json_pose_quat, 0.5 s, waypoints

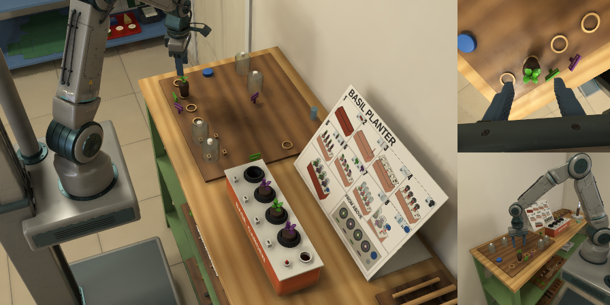R 428 291 142, 0 0 -100, -49 -87 0, 53. Base. Camera 112 -1039 1174, 23 65 -73, 94 -35 -1
{"arm": {"position": [0.428, 0.291, 0.142], "rotation": [0.002, 0.967, -0.254, 0.000], "gripper": 0.053}, "base": [0.000, 0.000, 0.000]}

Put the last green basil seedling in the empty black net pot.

{"arm": {"position": [0.427, 0.296, 0.071], "rotation": [-0.001, 0.967, -0.254, 0.001]}}
